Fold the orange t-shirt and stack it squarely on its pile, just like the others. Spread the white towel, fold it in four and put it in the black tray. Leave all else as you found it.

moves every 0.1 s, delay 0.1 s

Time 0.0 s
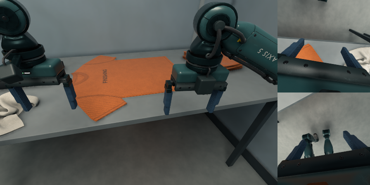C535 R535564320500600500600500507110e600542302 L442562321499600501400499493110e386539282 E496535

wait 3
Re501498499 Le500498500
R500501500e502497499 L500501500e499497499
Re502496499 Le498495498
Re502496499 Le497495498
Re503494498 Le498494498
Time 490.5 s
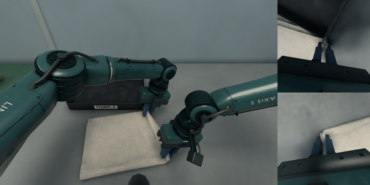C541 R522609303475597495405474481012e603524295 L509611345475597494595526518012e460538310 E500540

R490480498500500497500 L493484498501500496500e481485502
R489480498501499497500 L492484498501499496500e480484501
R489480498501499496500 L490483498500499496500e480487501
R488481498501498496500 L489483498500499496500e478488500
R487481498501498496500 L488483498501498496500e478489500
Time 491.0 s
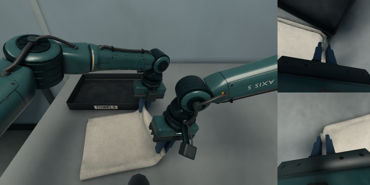C540 R517598302481598496404480480013e596517297 L504602344481598496596519520012e450531311 E500540

R487481498501498496500 L487483498501498496500e477489499
R487482498501499497500 L486484498500498497500e477488497
R487484498500499497500 L486485498500499497500
R489487499500499497500 L488487498501499497500
R491491499500499498500 L491490499
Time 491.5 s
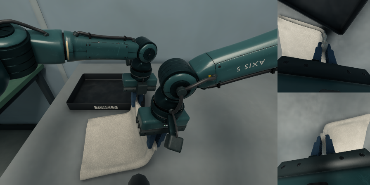C540 R510589301487599497403487478013e587510299 L498594343488599496597513522012e439525310 E500540

R494493499501499499500 L494493499500499499500
R497496500 L497497499
hold
hold
hold
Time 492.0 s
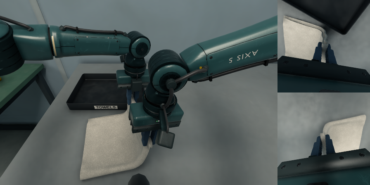C541 R507585301489599497403489476013e584508299 L495590343490599497597511524012e434523310 E500540

R498496500500499499500 L497495500500499499500
R495490500500497499500 L493490499501497498500
R491484500501495498500 L488484498501495498500
R489481500501494497500 L485481497501494498500
R488479500501494497500e485487498 L483478497501494497500
R488477501501493497500 L482477497501493497500
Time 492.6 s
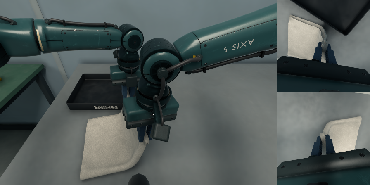C541 R504579301493600497405492470013e580505299 L490585342493600498595508530012e428520308 E500540

R489476500501493497500 L482477497501493497500e479488490
R490477500501493497500 L482477497501493497500e480487489
R492477501501493498500 L482477497501493497500
R493477501501492498500 L482477496501492497500
R494478501501491497500 L482477496501491498500
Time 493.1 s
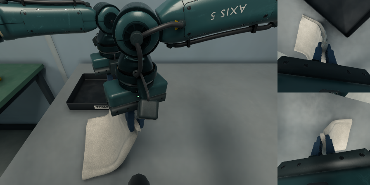C541 R498567301498600499409497458013e573499298 L480572340498600499591502542012e416514302 E500540

R495478502501489497500 L482477496501489498500
R497477504502488498500 L482477496501487498500
R498477506502487499500 L482477495501486499500
R498477508501486499500 L482477495501486499500e486488485
R498478510501486499500 L481477495501487499500
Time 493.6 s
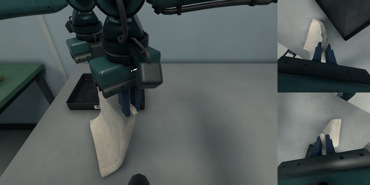C541 R496555302502600502420502441012e570496296 L471560338502600502580497560012e406510296 E500540

R498479512501486499500 L481478495501487499500
R498480513501487499500 L483479495501486499500
R498481514501487498500 L483481496501486499500
R497482514502486498500 L484483497501486499500
R497485514502486499500 L485485499501486499500
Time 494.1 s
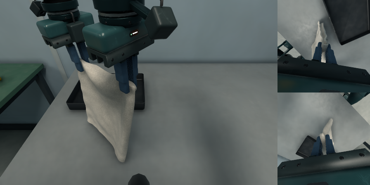C541 R495543309504600504437505422012e567495296 L461548336503600505563494578012e399506288 E500540

R497487515503487499500 L486486499501486499500
R497488516503487499500 L487488500502487499500e492494489
R496489517503486499500 L488489501503487499500
R495490519503486499500 L488489502504486499500
R495490521504487499500 L488490502503486499500
